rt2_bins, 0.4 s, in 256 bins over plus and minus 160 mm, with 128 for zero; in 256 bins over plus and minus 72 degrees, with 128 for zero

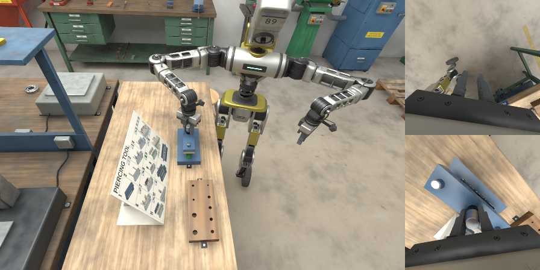R 394 -270 135, 0 0 -100, 34 94 0, 26. L 360 280 175, 1 0 -100, 82 -57 1, 23. Base. Camera 1142 -89 921, -68 -10 -73, -20 98 5

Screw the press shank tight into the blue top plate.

0 128 128 128 127 128 45 255 128 128 128 128 128 128 201 128 128 128
